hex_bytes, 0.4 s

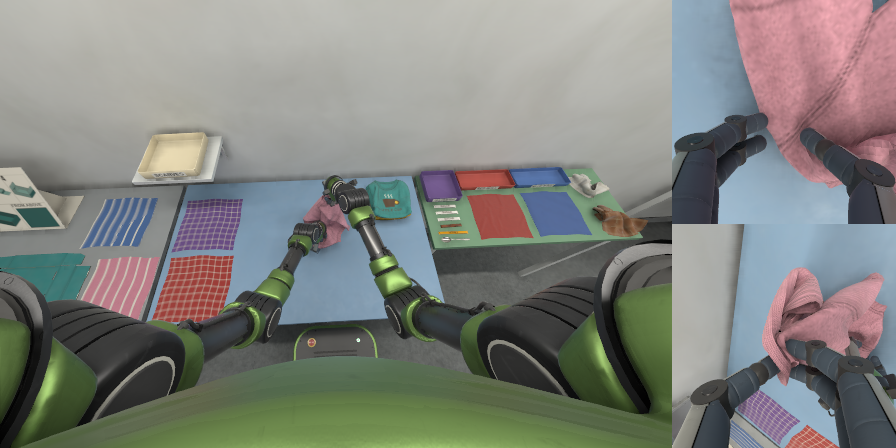R -31 772 546, -25 89 38, 43 45 -78, 0, tips 0 -7 142, 12 9 145, -12 8 145. L -78 985 429, -1 100 -2, 44 3 90, 30, tips 0 24 145, 12 -23 147, -12 -23 146. Base. Camera 1774, 0 88 48, 100 0 0

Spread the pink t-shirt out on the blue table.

800800800800800800FFF8008008008008008008008008007FF80A86D800800800C3E800800800800800800800800800800800800
